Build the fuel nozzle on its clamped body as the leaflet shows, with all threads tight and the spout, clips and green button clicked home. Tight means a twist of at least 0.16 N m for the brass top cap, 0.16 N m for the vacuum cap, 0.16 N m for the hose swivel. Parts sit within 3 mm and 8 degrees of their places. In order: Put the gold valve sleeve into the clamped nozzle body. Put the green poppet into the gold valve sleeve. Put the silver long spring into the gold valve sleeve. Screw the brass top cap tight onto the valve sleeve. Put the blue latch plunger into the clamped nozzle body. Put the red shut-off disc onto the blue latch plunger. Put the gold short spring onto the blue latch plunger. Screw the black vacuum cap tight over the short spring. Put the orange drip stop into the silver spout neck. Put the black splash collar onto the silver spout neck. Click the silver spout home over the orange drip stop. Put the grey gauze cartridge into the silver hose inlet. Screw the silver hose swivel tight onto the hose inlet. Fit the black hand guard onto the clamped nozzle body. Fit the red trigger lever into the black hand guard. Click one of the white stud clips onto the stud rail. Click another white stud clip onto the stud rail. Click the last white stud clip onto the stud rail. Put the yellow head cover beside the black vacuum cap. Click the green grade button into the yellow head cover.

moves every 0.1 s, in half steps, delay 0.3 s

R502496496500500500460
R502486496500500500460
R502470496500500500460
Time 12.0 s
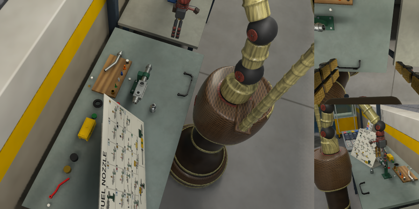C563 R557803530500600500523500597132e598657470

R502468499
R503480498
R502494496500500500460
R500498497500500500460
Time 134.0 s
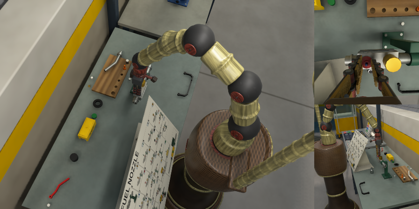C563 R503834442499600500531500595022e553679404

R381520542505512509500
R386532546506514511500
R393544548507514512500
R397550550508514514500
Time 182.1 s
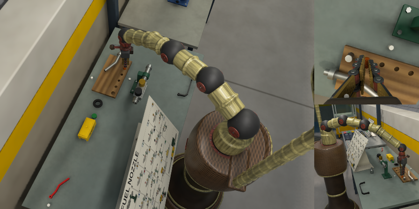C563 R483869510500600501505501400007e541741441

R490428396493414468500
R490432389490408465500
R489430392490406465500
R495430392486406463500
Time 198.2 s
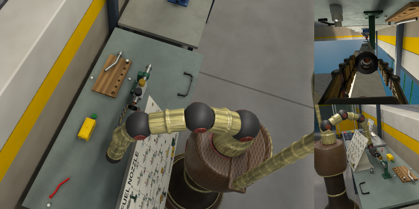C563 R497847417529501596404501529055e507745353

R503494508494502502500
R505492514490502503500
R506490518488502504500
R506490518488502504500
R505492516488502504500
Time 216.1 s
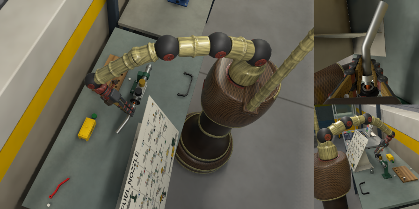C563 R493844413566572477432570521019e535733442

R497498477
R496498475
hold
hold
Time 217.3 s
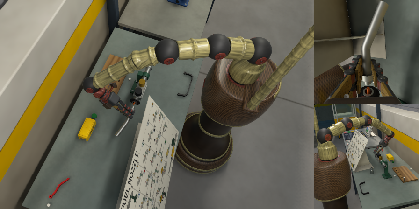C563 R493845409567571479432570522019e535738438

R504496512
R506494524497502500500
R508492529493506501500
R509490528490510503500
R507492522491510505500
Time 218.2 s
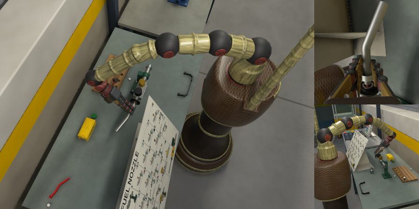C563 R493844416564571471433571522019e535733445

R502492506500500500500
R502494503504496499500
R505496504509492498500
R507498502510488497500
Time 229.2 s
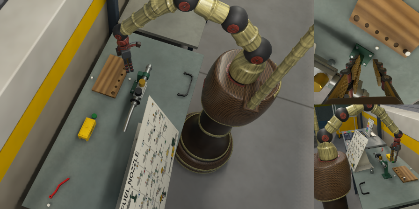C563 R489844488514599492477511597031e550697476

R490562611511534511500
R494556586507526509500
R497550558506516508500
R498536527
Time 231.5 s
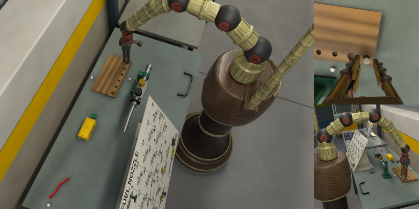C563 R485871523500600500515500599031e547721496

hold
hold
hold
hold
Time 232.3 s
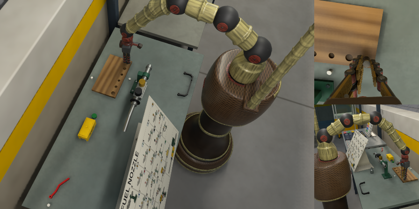C563 R486875523500600500515500599017e547723497

hold
hold
hold
R502488499
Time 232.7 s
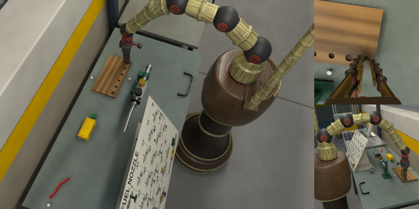C563 R486875523500600500515500599017e547723497

R503476500
R504458499497504500500
R512448496493510498500
R525446493482524494500
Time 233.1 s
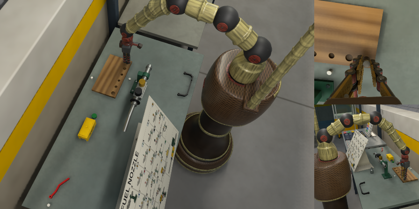C563 R485874523500600500515500599016e547722497

R541454491472540486500
R555466490461554479500
R561474488455562474500
R563478486449564474500
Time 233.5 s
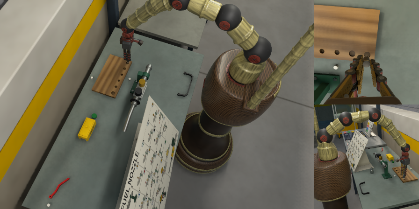C563 R489865522503600493526506596016e551715499

R559474487449562476500
R557476486446558479500
R555476485444554477500
R555478485443552476500
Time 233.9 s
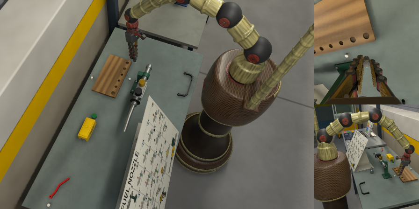C563 R498860520509593465561522576016e554717508

R553476487442548474500
R553476487439546474500
R553476487438542475500
R550476486437540478500
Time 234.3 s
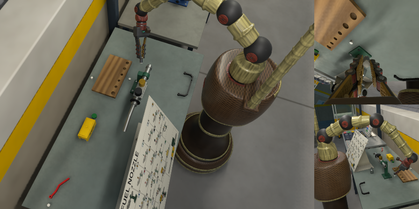C563 R510855518502570429590530532016e563727525

R549478488438538482500
R546480487438534485500
R542480485441530485500e535582539
R528484478453522488500e520564525
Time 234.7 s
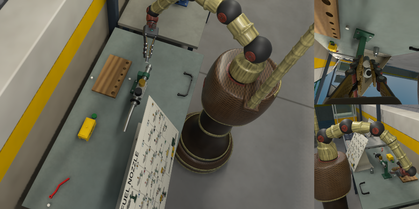C563 R520850516487536408598519494016e571740537

R516488472468514492500
R505494471484506495500
R499498476493502498500
R497496487
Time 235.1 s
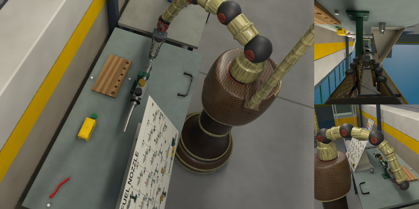C563 R526847514472507404596504472016e576749542

R501496494
hold
hold
hold
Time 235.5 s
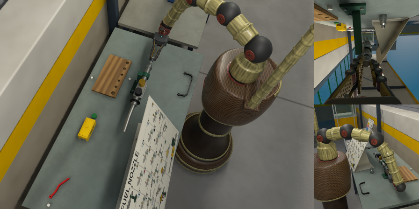C563 R526847509470500405595500470016e576751541

hold
hold
R501496494
hold
hold
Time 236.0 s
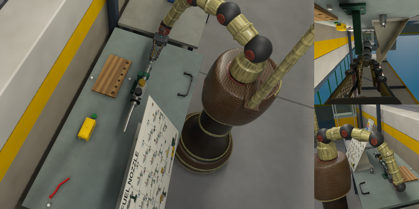C563 R527847509470500405595500470016e576751541

hold
R497496487
R493496475
R491496472
R494496479
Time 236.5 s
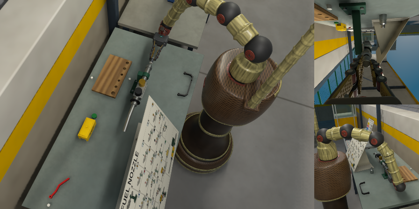C563 R527847509470500405595500470016e575751541

R496496482
R498496484
R496496482
R496496482
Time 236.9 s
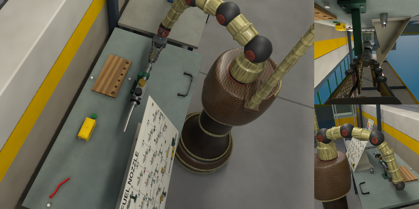C563 R525847505470500405595500470016e573750539

R498496484
hold
hold
hold
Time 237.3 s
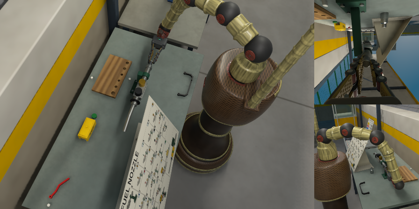C563 R524847503470500405595500470016e572749538

R498498484
R494498476
R492498471
R491496466
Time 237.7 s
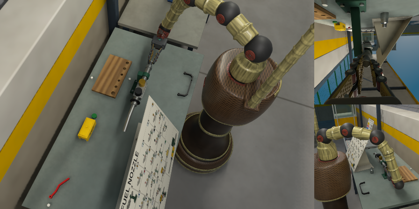C563 R524847502470500405595500470016e572749538

R490496465
R490498465
R493498468
R491498469
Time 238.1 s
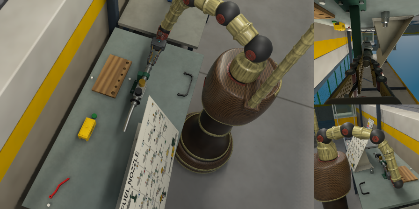C563 R523846498470500405595500470016e570748536

hold
hold
R494498476
R498498484
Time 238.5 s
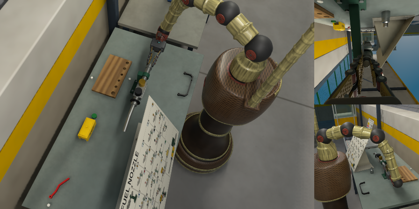C563 R522847497470500405595500470016e569748535

R499498493
R503498498500500500511
R502498499
hold
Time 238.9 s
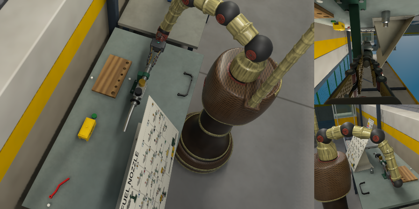C563 R522847497470500405595500470016e569748535

hold
hold
hold
R503496498
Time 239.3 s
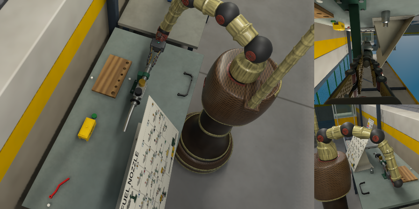C563 R522847497470500405595500470017e569748535

hold
hold
R505496506
R507492515504498502523
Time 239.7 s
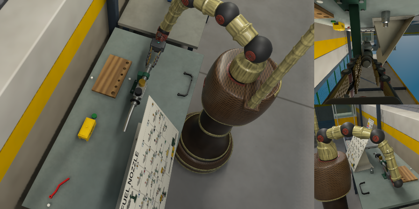C563 R522847497470500405595500470028e570748535

R509476518518494506500
R508458517535488513500
R508438507550478519500
R507430492562470525500
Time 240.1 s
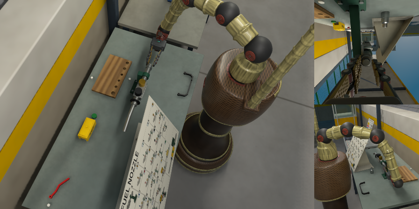C563 R523846499470502404596501470028e570748536

R505436471566464532500
R508452451565458538500
R512472427560452542500
R511484413557446544500
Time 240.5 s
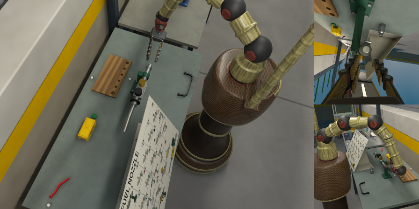C563 R524835500482532407597524490039e571723532

R512492405553440542500
R510492406551434539500
R513492406547430534500
R513492406546428530500
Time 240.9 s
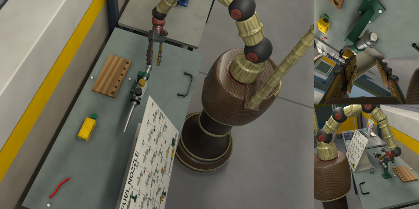C563 R527830483498567426577548542051e569691507

R513492406542426525500
R512494407539422521500
R508512415535418519500
R504536424530416522500
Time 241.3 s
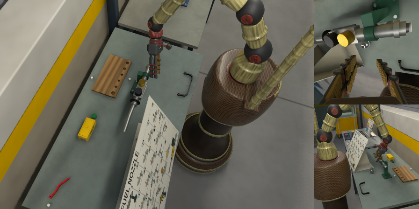C563 R529830467510586450540543581051e569679487

R501572436524412527500
R497600444516410531500
R495616451515410529500
R496616455515414526500
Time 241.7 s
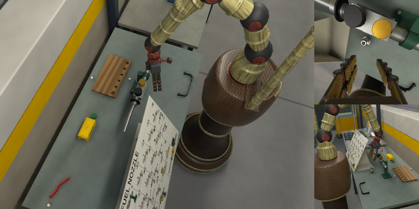C563 R530835450516597480481523595051e568674463

R496600465513432520500
R499580476508452514500
R498550491505476509500
R503528500
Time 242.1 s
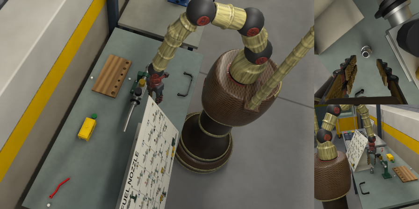C563 R529860439504600498423504563051e558690445

R502508506
hold
hold
hold
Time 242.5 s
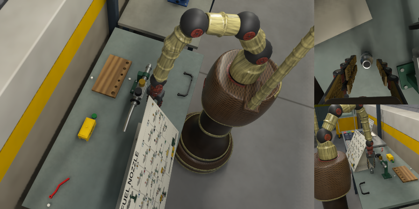C563 R529868438500600500416500554051e555696442

hold
hold
hold
R504496505
hold
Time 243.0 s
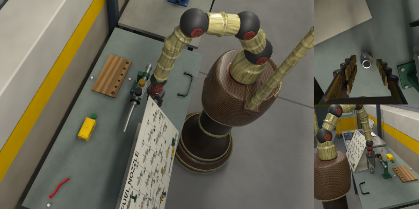C563 R529868438500600500416500555051e555696442

hold
R501498502
hold
hold
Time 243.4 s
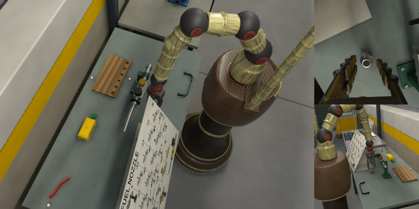C563 R529868438500600500416500555051e555696442

R504500502
R504506502
R505516504
R502526503
R504530502
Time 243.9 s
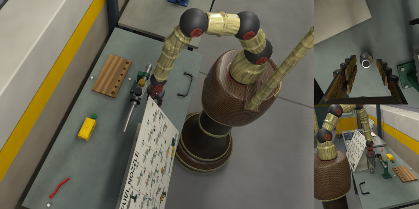C563 R529869438500600500416500555051e555697442

R504528502
R503520500500500500500
R504512502500500500478
R503504500
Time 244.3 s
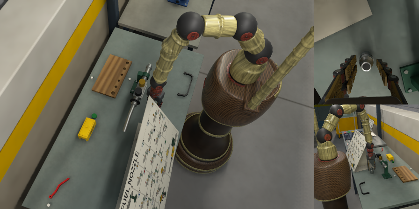C563 R529874438500600500416500555051e552703442

hold
R501498502
hold
hold
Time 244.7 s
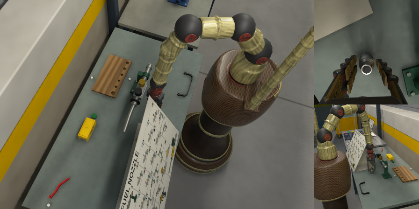C563 R529877438500600500416500555045e551705442

hold
hold
hold
R501490502500500500504
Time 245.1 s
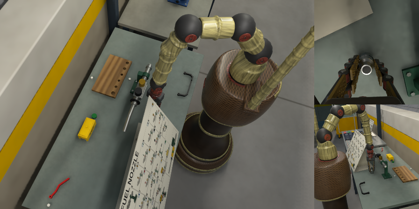C563 R529877439500600500416500555036e551705442

R502480503
R510460513496500495500
R519442528489498489500
R534426550480498480500
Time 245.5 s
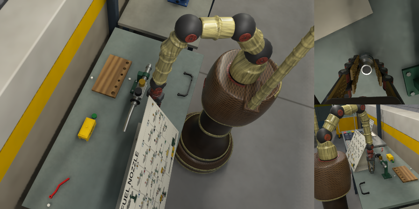C563 R529876439500600500416500555035e552704442

R545416571472498471500
R552410586465498469500
R548408592459498471500
R536410591454500483500
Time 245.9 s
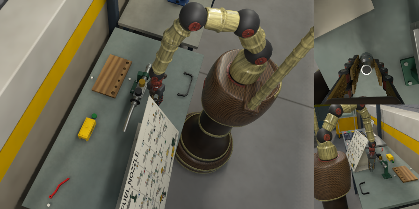C563 R534863447512599489417516553035e557694456

R520410594449504499500
R509408597443508514500
R503408599442510523500
R499410600440512527500
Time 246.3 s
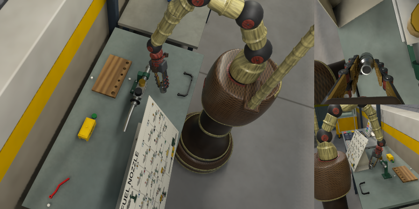C563 R541845466524588460420541544035e564687481

R496414599439514529500
R492438595440514534500
R486474589445510540500
R479518580448508548500
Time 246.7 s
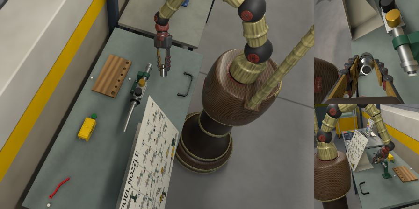C563 R540828485506567426416544533035e576689507

R471556573453508554500
R469580565459510555500
R469584557465512555500
R472576545469514552500
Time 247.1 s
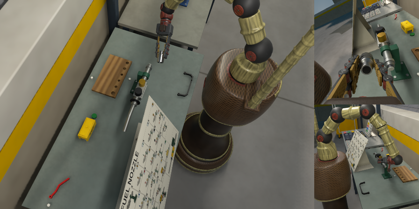C563 R535829502486534407407527524035e578713529

R479556522478512540500
R484536499485510527500
R488514484e521574461
R495504481
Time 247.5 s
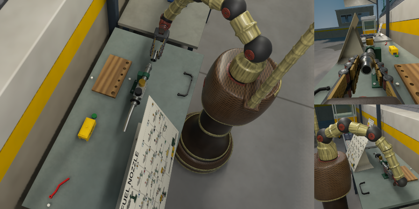C563 R528843512473507404404503527035e579741538

R499496486500500500500
hold
hold
R502498499
